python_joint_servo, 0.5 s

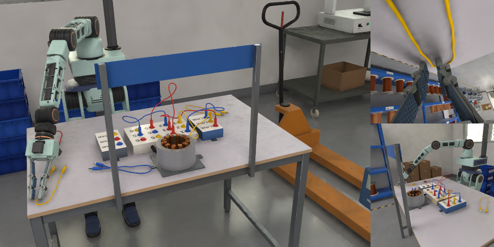R joints 22 83 -1 51 13 1 -12, 802 -317 823, 65 -27 -71, 38 92 0, 18. Torso joints 452. Base. Camera 1983 -203 1546, -86 31 -41, 35 94 -3
arm.servo_j([0.378, 1.441, -0.021, 0.895, 0.226, 0.025, -0.205])
arm.gripper.move(0.018)
torso.move(0.452)
base.move(0.000, 0.000, 0.000)

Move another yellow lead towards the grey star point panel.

arm.servo_j([0.377, 1.445, -0.022, 0.891, 0.226, 0.026, -0.205])
arm.gripper.move(0.000)
